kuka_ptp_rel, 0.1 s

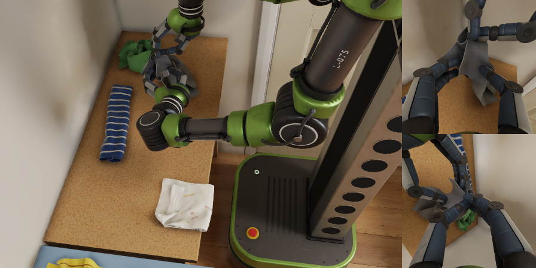R joints -23 -7 117 6 -108 20, 469 -65 976, 64 14 -76, 77 -1 64, 0, tips 0 -5 145, 12 -2 146, -12 7 148. L joints -6 1 70 79 -93 -13, 468 -44 913, 45 -87 -21, -89 -46 0, 35, tips 0 26 146, 12 -26 147, -12 -25 147. Torso joints 744. Base. Camera 232 682 1697, 10 -56 -82, -99 -14 -3

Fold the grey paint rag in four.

L: PTP_REL {A1 0.45, A2 1.95, A3 -2.44, A4 -1.25, A5 -2.65, A6 -1.15}
L: GRIP(25.1)
